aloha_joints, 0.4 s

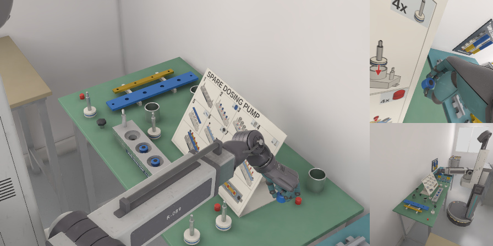R joints -16 86 49 -33 -66 64, 653 92 107, 1 1 -100, 77 -64 0, 21, tips 15 27 122, 24 64 123, 5 63 122, -8 29 64, -17 31 57. Torso joints 695. Base. Camera -100 -688 1220, 38 68 -63, 87 -49 -1
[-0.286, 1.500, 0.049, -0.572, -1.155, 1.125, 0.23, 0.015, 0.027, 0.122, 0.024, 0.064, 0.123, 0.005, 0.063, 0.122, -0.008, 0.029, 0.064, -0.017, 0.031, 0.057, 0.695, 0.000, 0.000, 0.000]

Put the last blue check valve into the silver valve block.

[-0.331, 1.553, 0.071, -0.637, -1.407, 1.396, 0.08, 0.016, 0.042, 0.117, 0.022, 0.056, 0.121, 0.006, 0.055, 0.120, -0.008, 0.028, 0.063, -0.016, 0.031, 0.057, 0.695, 0.000, 0.000, 0.000]
